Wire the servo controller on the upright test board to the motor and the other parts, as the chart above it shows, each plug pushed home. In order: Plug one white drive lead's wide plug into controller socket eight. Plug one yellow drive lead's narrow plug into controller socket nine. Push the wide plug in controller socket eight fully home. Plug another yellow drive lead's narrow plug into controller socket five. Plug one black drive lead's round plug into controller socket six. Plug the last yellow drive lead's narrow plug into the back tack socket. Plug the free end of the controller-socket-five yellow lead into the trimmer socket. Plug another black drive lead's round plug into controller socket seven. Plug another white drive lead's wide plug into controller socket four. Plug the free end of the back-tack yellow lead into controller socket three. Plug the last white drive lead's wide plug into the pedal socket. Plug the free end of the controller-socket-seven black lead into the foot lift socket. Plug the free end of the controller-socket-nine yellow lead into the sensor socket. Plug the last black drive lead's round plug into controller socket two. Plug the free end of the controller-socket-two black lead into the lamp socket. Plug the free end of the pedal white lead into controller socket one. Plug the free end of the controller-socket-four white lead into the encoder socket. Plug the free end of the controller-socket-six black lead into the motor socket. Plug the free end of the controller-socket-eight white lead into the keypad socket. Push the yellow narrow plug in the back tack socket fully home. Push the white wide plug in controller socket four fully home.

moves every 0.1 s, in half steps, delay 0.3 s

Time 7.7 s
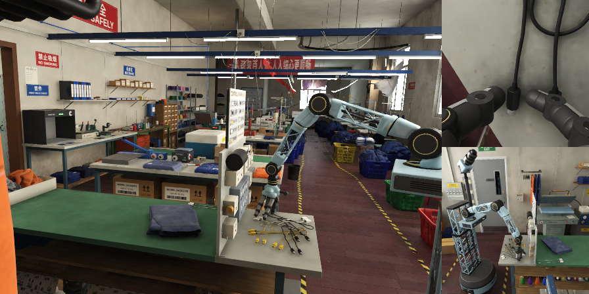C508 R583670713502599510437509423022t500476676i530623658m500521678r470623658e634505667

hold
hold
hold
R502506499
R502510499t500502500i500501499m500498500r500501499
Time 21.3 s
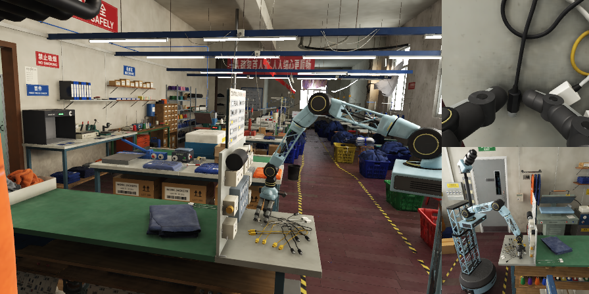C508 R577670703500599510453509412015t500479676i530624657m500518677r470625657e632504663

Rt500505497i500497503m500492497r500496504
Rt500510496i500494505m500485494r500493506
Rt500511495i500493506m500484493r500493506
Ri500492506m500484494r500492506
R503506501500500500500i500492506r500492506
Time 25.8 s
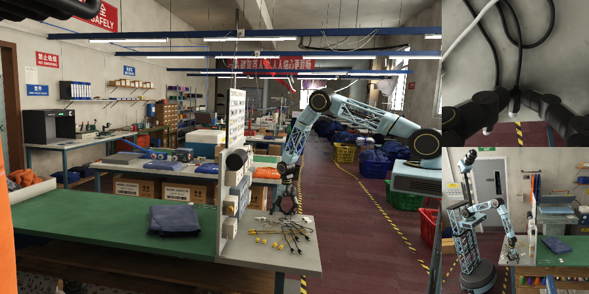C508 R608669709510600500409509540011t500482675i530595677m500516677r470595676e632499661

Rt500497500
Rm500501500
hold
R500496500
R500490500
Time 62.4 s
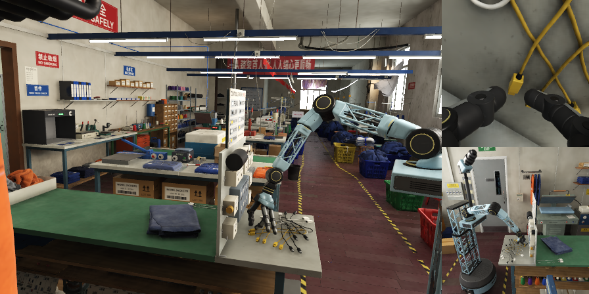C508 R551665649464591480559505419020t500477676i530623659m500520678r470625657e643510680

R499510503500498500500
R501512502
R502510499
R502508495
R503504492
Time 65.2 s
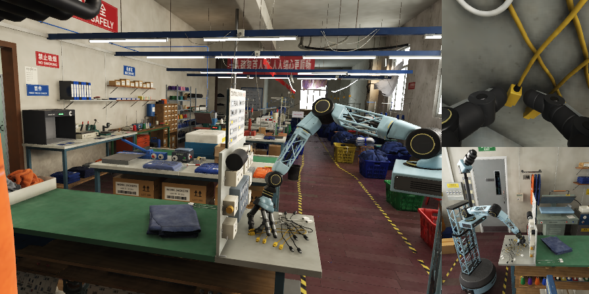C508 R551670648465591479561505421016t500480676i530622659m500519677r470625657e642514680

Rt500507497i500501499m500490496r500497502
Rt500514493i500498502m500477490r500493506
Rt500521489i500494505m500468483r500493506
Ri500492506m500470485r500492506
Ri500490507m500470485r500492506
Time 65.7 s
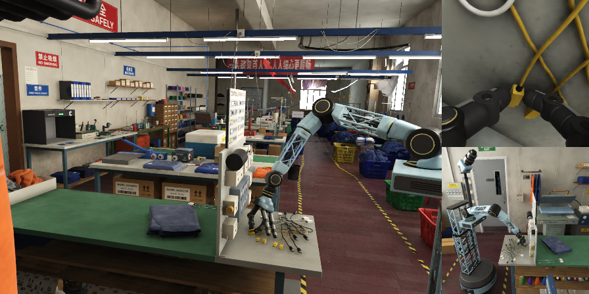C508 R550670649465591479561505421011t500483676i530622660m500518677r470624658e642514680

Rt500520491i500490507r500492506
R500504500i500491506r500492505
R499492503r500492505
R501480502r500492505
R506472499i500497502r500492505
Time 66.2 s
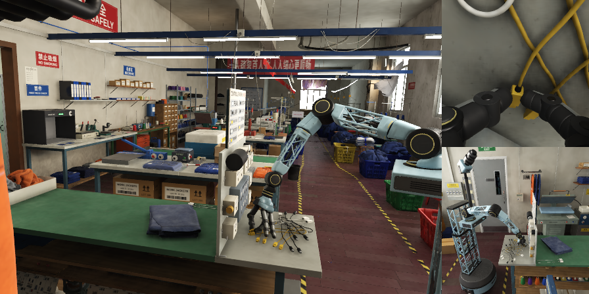C508 R551670649466591478561504421008t500484675i530615665m500516676r470611668e642515681

R515468495t500518492m500473488r500493503
R525468493t500512495i500503498m500481492r500496502
R524476494t500508497m500488496r500496502
R512490497r500496502
Ri500504497r500497501
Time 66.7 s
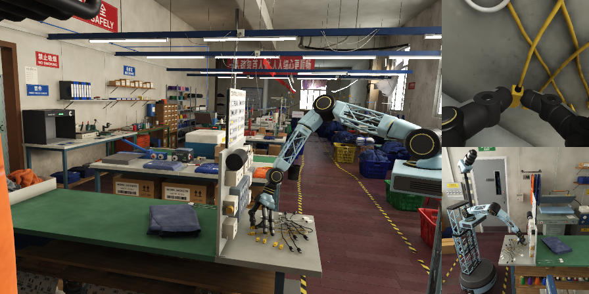C508 R553664648465591479560505420008t500484675i530603673m500516676r470598675e644506679

Rm500487495
hold
R501498493
R501500482500496500500
R502500464500492500500
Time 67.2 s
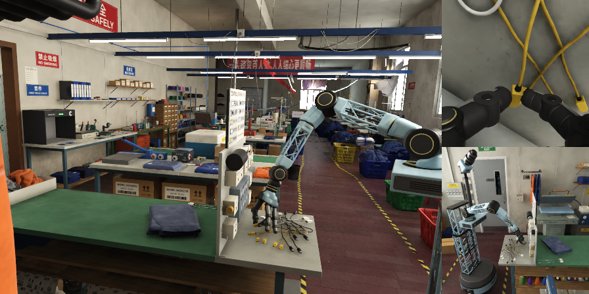C508 R555662648465591479561505421009t500484675i530601674m500516677r470594677e645504679

R505500446500488500500
R504500430500484500500
R504500424500482500500
R505500421500482500500
R506502423500482500500
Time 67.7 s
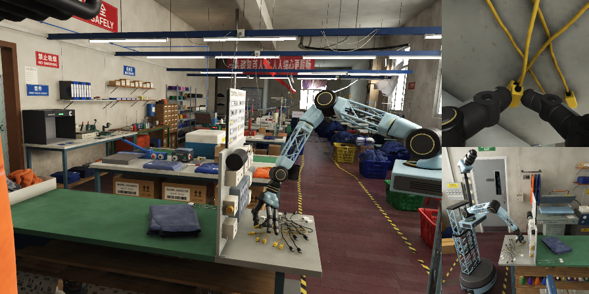C508 R556662639466591477566505425009t500484675i530601675m500516677r470595676e641503675

R504504424500482500500
R503504427500482500500
R504504429499484498500
R504506430499484498500
R504512444500486500500
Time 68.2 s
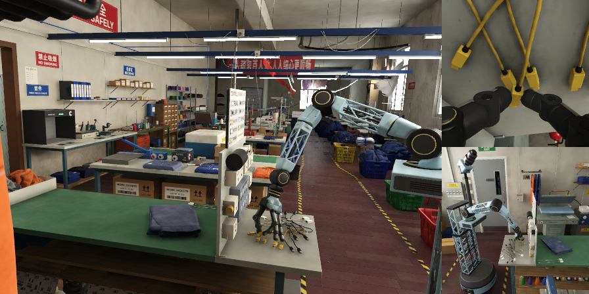C508 R557662618470591472577506437009t500484675i530601675m500516677r470595676e635503667

R503516457498490501500
R501520473498494501500
R500522489
R501518497
R500512500
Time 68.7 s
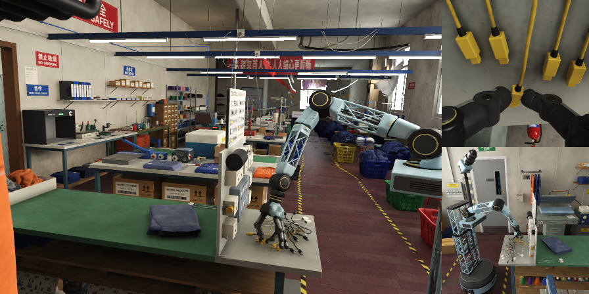C508 R558665603474591468584505447009t500484675i530601675m500516677r470595676e629507662

R501508502t500511496i500506496m500483493
R500508500t500513495m500480492
Rt500515493m500477489
Rt500517492m500474487
Rt500519491m500471486
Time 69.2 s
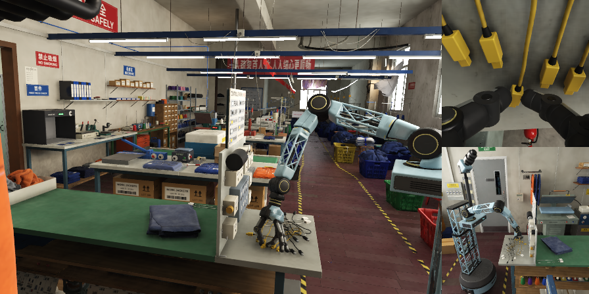C508 R558668602475591467585504447009t500484675i530602674m500516677r470595676e629510663

R500500500500500500500t500520491m500470485
hold
hold
hold
hold
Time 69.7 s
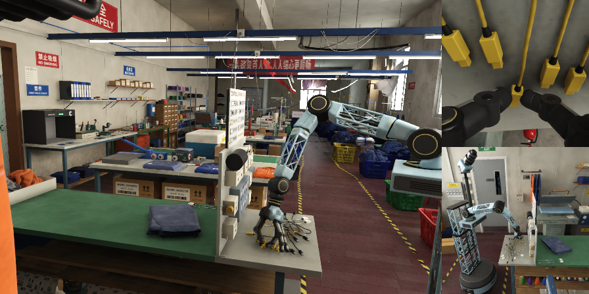C508 R558668602477591467585503448008t500484675i530602674m500515676r470595676e630511664

hold
R500500500500500500500
hold
hold
hold
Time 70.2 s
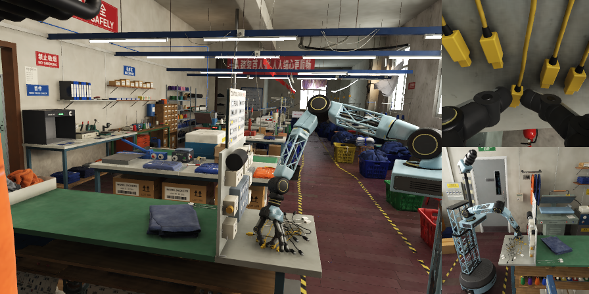C508 R558668602476591467585503448008t500484675i530602674m500515676r470595676e630511664

Rt500518492i500505497m500473487
Rt500508497i500502499m500487495
Rt500499500i500499500m500499500
Ri500498501m500501500
Ri500501499
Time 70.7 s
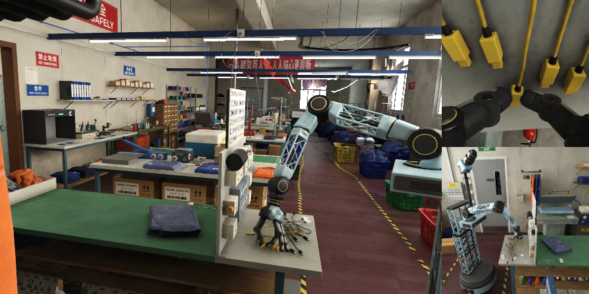C508 R558668602477591467585503448008t500484675i530604673m500515676r470595676e630511664

Rt500500499i500505497m500500499
Rt500497500m500502500r500505497
Rt500496500i500502499
Rm500502500
R502496499501500502500t500497500i500507495r500512494
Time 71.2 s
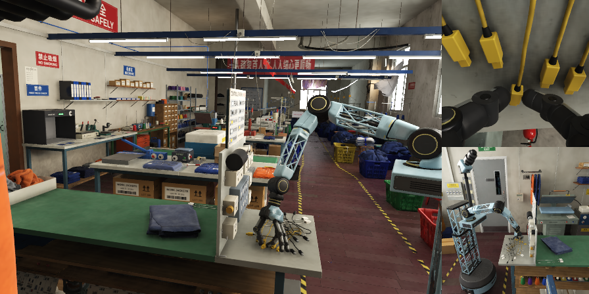C508 R558668602477591467585503448012t500482675i530605672m500518677r470595676e630511664

R503490501502500504500i500512491m500501501r500514492
R503476501502500504500i500512491r500515491
R500462500r500512492
R500466500i500505496r500509493
Ri500504496m500501500r500506495
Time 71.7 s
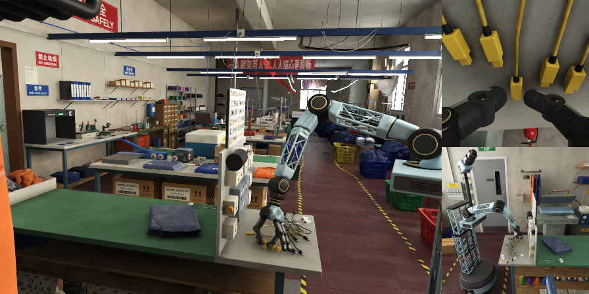C508 R558667602475591468585505447019t500478675i530615665m500520677r470610668e630507662

R500498500i500504497r500504496
Ri500504496r500505496
hold
R500498500t500497500i500502498m500502500r500505496
R500490500t500494500m500506500
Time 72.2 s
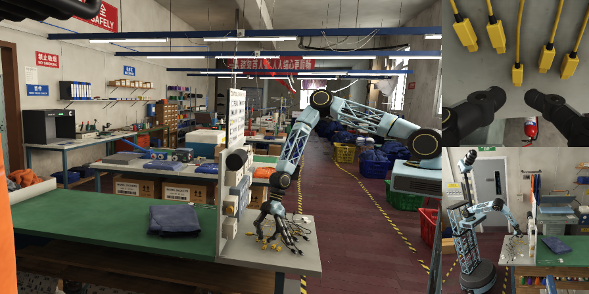C508 R558662602474591468585505448020t500477675i530621660m500521678r470619662e631504662

R500478500t500491500m500509500
R503460503502502499500t500489500m500511500
R508446508504506498500t500488500m500511500r500502498
R520438520507516495500t500488500m500511500
R532434534509526492500t500488500m500511500
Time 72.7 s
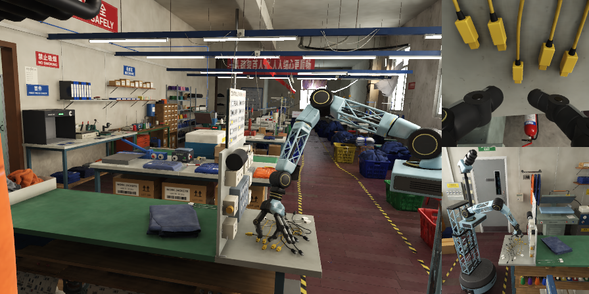C508 R558659602474591468585505448031t500472676i530625657m500526678r470623658e632502663

R543430544510534489500t500488500m500511500e531396447
R552426554513540485500t500488500m500512500r500503497e537398445
R555426561514544481500t500489500m500510500e541402443
R555426561513544479500e544414450
R554428559510544478500e548428466
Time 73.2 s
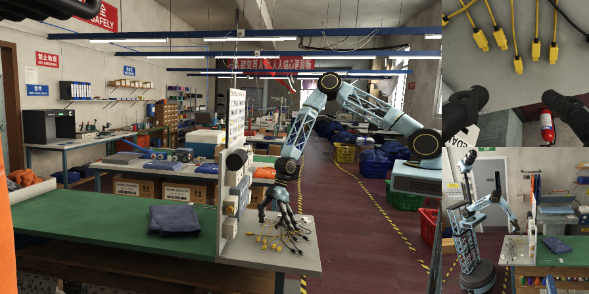C508 R565643609474594478574505433064t500456676i530625657m500543678r470623659e638480652

R555428561510544478500e550436476
R554428564509544476500e553446486
R554428564507544475500e551454493
R554428564503544477500
R552428564502544475500
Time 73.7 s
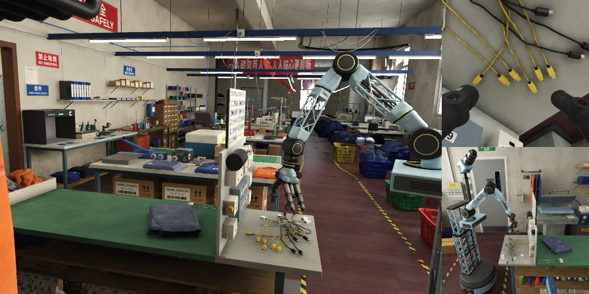C508 R580623626485599497542503409084t500445676i530625657m500552678r470622659e651457642

R553428566500544476500
R550428565499544477500
R552432564496542476500
R549436562495540478500
R536452548495532483500
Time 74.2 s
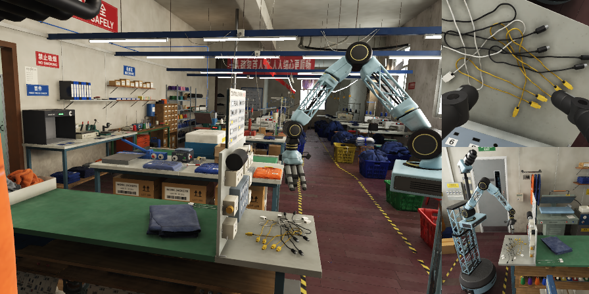C508 R594604643505600502503502400084t500445676i530625657m500553678r470622659e665446641

R524466531496522486500
R513484514
R502496505
hold
hold
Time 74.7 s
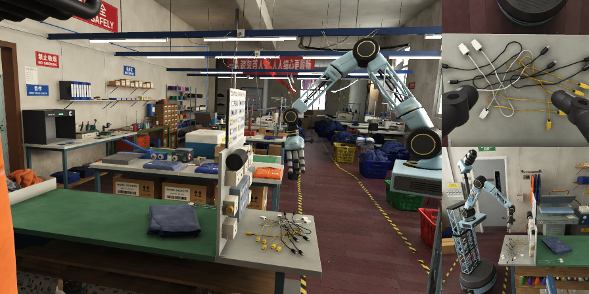C508 R606589657521598494471500404084t500445676i530625657m500553678r470622659e674442643

R496512506501502502500t500502500m500499500r500502498
R490524513502504504500t500505500m500495500
R482544523503506507500t500509500m500492500
R474562531504508509500t500511500m500489500
R471574534507508510500t500512500m500489500
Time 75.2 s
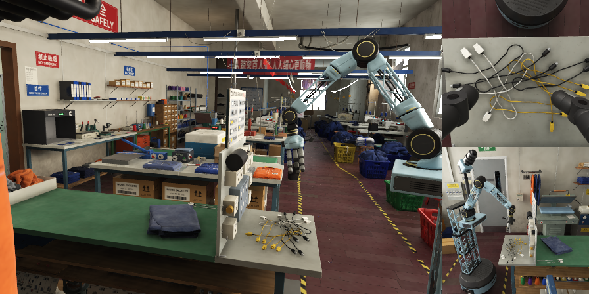C508 R605590658521598494470500405083t500446676i530625657m500552678r470622660e672443645

R467578539508508514500t500512500m500488500
R467578540508508514500t500512500m500488500
R467578540508510514500t500512500m500488500
R467580540508510514500t500504500m500498500
R465580539509508516500t500506499i500498502m500491498r500502498
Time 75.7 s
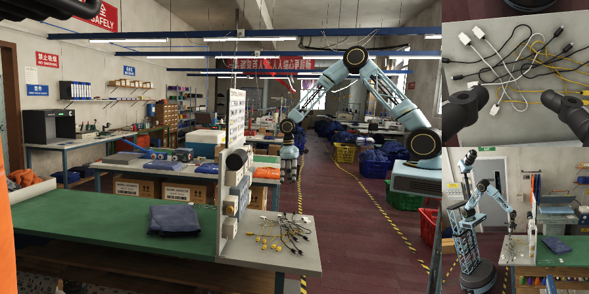C508 R598608667512599497463502407053t500461676i530625657m500536678r470621660e663454652

R467580539509508516500t500501500i500501500m500498500r500503497
R467580540510508513500t500504500m500496500
R467580539510508513500t500503500i500499500m500497500
R467580539511510515500t500512497i500496503m500483495r500501499
R467578540511510515500t500501500i500501499m500499500r500504496
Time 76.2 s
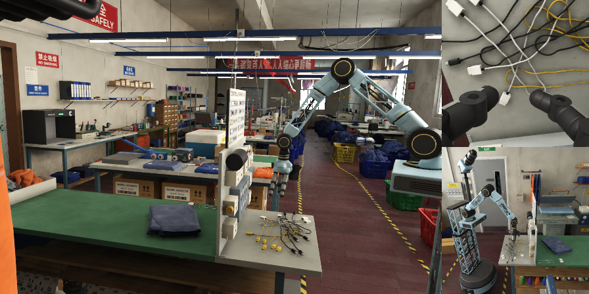C508 R589630678501600503454503411034t500469676i530625657m500526678r470621661e651467657

R464576538510508513500t500504499i500504497m500495499r500504497
R457566536509506511500t500497502m500508503r500505496
R452556530508504508500t500498501i500504496r500505496
R457542521505504507500r500502498
R466536513
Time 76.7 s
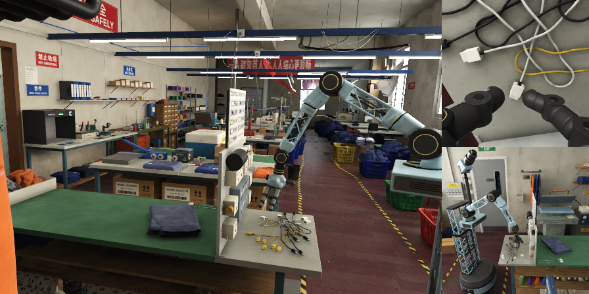C508 R579651688491599511447505415020t500475675i530622660m500519676r470622660e638484658

R481534506
R495534502
R498526501
R500518500
hold
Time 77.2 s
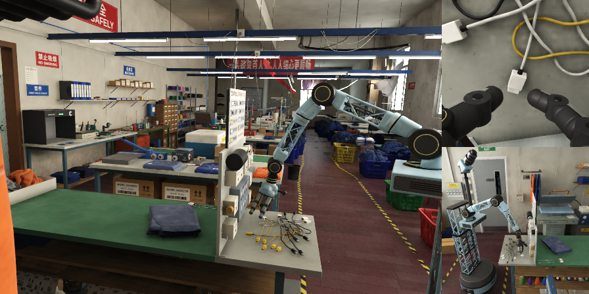C508 R571662692488598514445505417027t500474676i530625657m500524678r470624657e632495658

hold
hold
hold
R500502500
R499506498
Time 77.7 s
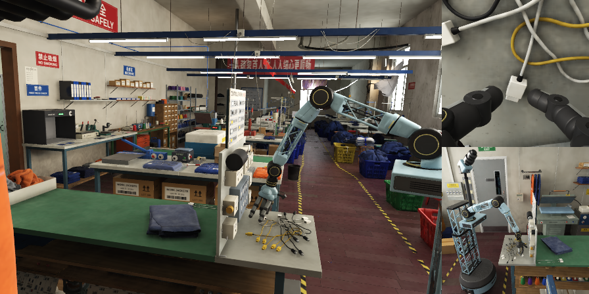C508 R571665692488598514445505417028t500474676i530625657m500524678r470625657e632497658

R499508498
R499510498
R499510498500498500500
R499510498
R500510500
R500510500
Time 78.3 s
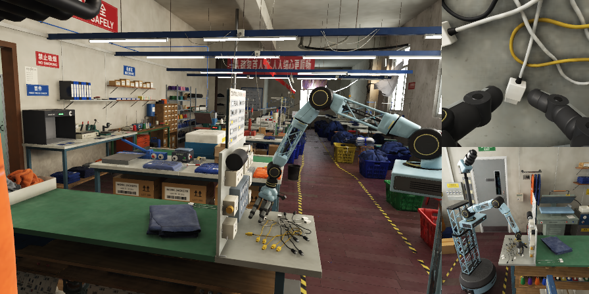C508 R570667692488598514445505417028t500474676i530625657m500524678r470625657e631498658

R498506501
R498504501
R500504500
R500506500
R500506500
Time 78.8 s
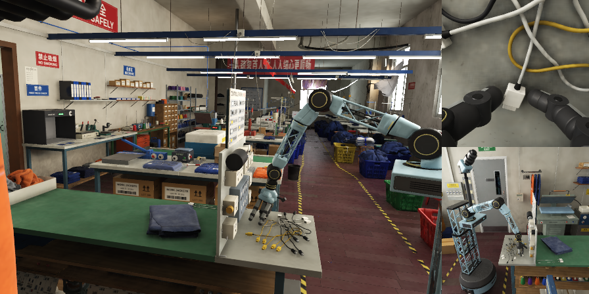C508 R570669692488598514445505416028t500474676i530625657m500524678r470625657e630500658

R500500500
hold
hold
Rm500501500
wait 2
R500506500
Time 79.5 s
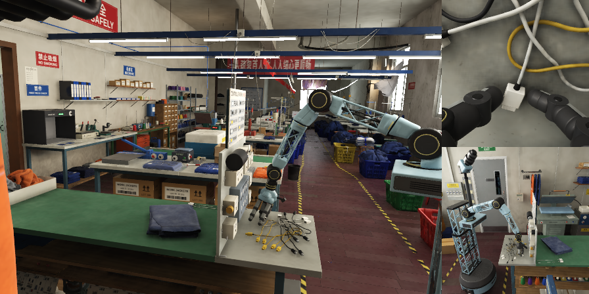C508 R570670692488598514445505416027t500474676i530625657m500524678r470625657e630501658

R500512500t500501500m500499500
Rt500504500m500497501
R503510503
R503510503t500504500
Rt500504500m500497501
Rt500504500
Rt500503499i500499501m500495499r500499501
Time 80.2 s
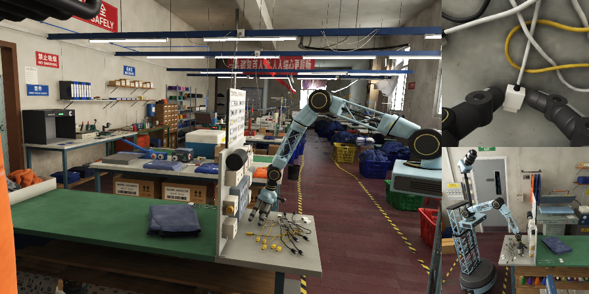C508 R570670691487598513446504416022t500476676i530625657m500522677r470625657e630501659

Rt500511496i500494505m500482494r500495505
Rt500519491i500493506m500471487r500493506
Rt500520491i500492506m500469486r500492506
R503508501502500499500t500521491i500492506m500469486r500491507
Ri500492506r500494504
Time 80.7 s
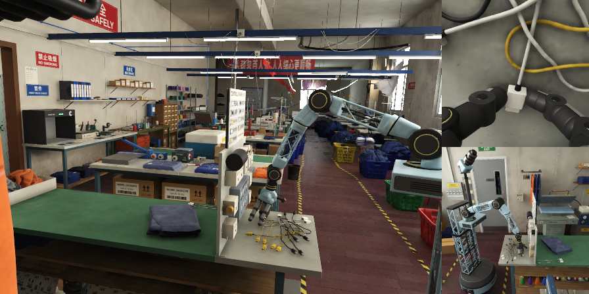C508 R570670692487598514445504416017t500479675i530621660m500520676r470622659e630501659

R503506501i500492505r500497502
R503496501i500492505
R503486501i500492505r500502499
R500472500t500518493i500492505m500472488
R500464500t500512495i500492505m500480492r500501499
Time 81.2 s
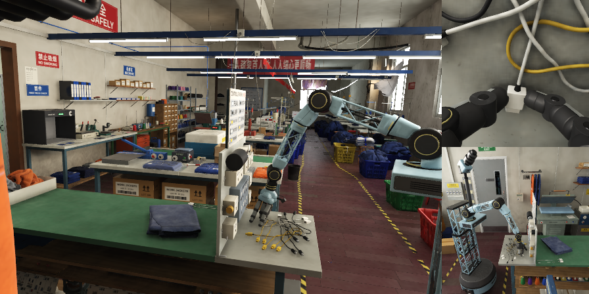C508 R570670692487598514445505416016t500480675i530609668m500519676r470606672e630501658

R500458500t500508498i500491504m500487496
R502460499t500508497i500494503
R500472500i500496502r500497502
Rt500509497i500498501m500486495r500496502
hold
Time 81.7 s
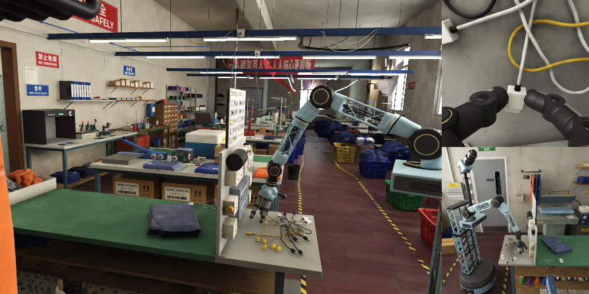C508 R570662692487598515445505416017t500480675i530597675m500520677r470606671e633493657

hold
Rr500497501
R500494500
R503486501r500496502
R507474495500498500500r500496502
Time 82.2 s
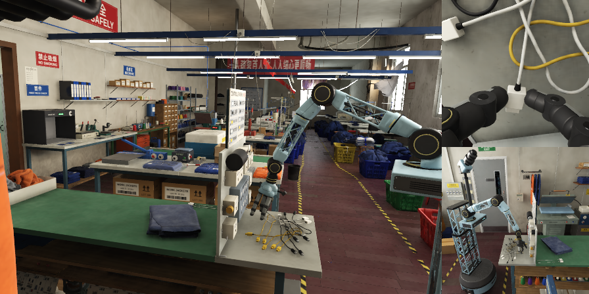C508 R570660692488598514445505416017t500480675i530595677m500520677r470602673e633492657

R515466485500496500500
R512464467498488501500
R497466444497476503500
R482468425497466503500t500510496m500484494r500498500
R468466411497460503500t500513495m500481492
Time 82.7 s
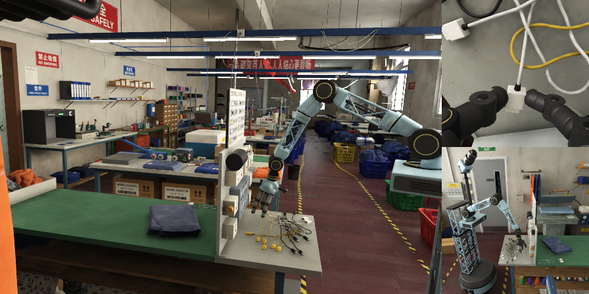C508 R572654690487598514447505415017t500480675i530594677m500520677r470597676e636485656

R458464409495458504500t500515494m500477491
R456466414495460504500t500517493m500474489
R459472431495466502500t500519492m500471487
R457480451495476502500t500521491m500469485
R455488476496486502500
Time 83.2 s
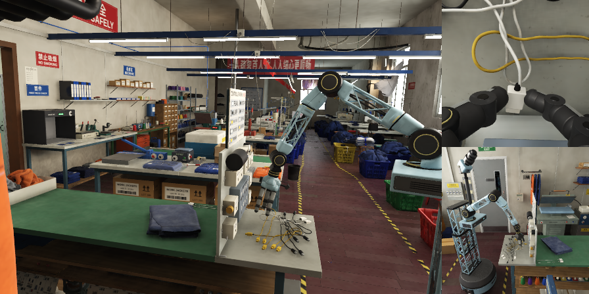C508 R565645668480598506478502402016t500480675i530594677m500519677r470594676e640479654

R458496499t500519492m500471487
R465500504t500517493i500499500m500474489r500499501
R474500505498500501500t500511496i500497501m500482494r500497501
R485498505t500509497i500498500m500487495r500498501
Ri500501500m500486495
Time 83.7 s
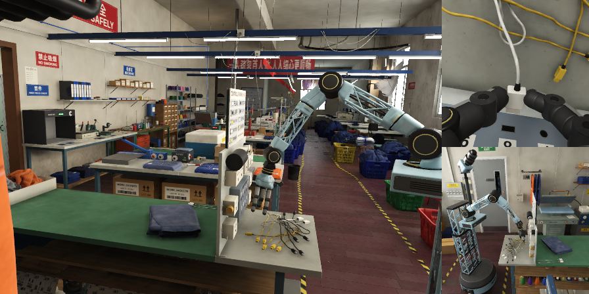C508 R553641660479598501494499400016t500480675i530594677m500519677r470594676e639482657

Rt500509497r500501500
hold
hold
hold
hold
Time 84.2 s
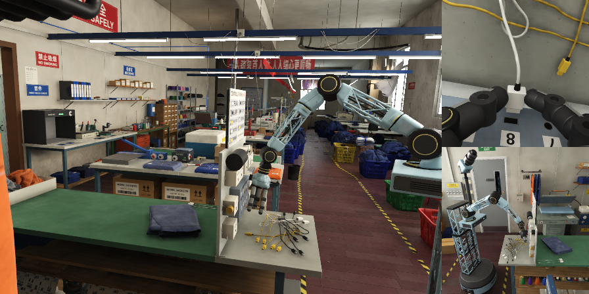C508 R551641660478598500494499400017t500480675i530594677m500520677r470593677e639484658

R496500500
R492500501499500498500r500501500
R489498500
R490498502499500498500
R489498500499500498500
